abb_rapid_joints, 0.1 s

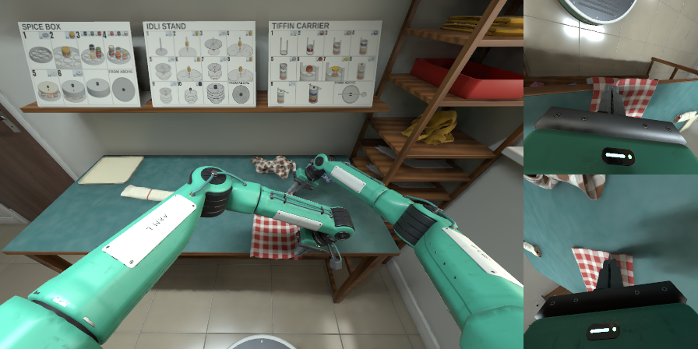R joints 60 26 -67 57 96 -67 -161, 736 -142 820, 2 58 -82, -1 -82 -58, 2. L joints 77 -15 -111 75 83 -96 93, 444 -133 817, 2 43 -90, 1 90 43, 2. Torso joints 669. Base. Head 0 42. Camera 141 -5 1466, 74 0 -67, 0 -100 0
T_ROB_R: MoveAbsJ [60.3,26.0,-67.4,56.5,96.2,-66.8,-161.1], vmax, fine, tool0;
T_ROB_R: g_MoveTo 2.0;
T_ROB_L: MoveAbsJ [77.1,-15.3,-111.2,74.9,82.6,-95.5,93.1], vmax, fine, tool0;
T_ROB_L: g_MoveTo 1.9;
Set_torso [668.7];
Set_base [0.0,0.0,0.0];
Set_head [0.0,42.0];

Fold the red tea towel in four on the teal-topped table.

T_ROB_R: MoveAbsJ [64.6,25.4,-71.4,60.3,91.5,-69.1,-152.6], vmax, fine, tool0;
T_ROB_R: g_MoveTo 0.0;
T_ROB_L: MoveAbsJ [79.8,-11.4,-108.9,81.3,83.5,-95.6,94.6], vmax, fine, tool0;
T_ROB_L: g_MoveTo 0.0;
Set_base [0.1,0.1,0.0];
